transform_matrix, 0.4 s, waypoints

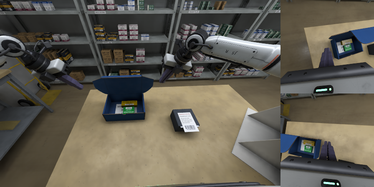R 591 -161 210, 31 26 -91, 0 -96 -28, 3. L 549 300 219, 28 -31 -91, -10 -95 29, 0. Base. Camera 150 -4 556, 70 -4 -72, -6 -100 0
right matrix: 0.952 0.000 0.307 0.591 -0.085 -0.960 0.265 -0.161 0.295 -0.278 -0.914 0.210; gripper: 0.003
left matrix: 0.953 -0.099 0.285 0.549 -0.006 -0.951 -0.309 0.300 0.302 0.292 -0.907 0.219; gripper: 0.000
base: 0.000 0.000 0.000

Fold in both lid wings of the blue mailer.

right matrix: 0.941 0.099 0.324 0.610 -0.015 -0.943 0.333 -0.141 0.338 -0.318 -0.886 0.214; gripper: 0.000
left matrix: 0.939 -0.123 0.321 0.612 -0.006 -0.940 -0.342 0.284 0.344 0.320 -0.883 0.212
base: -0.001 0.000 0.000
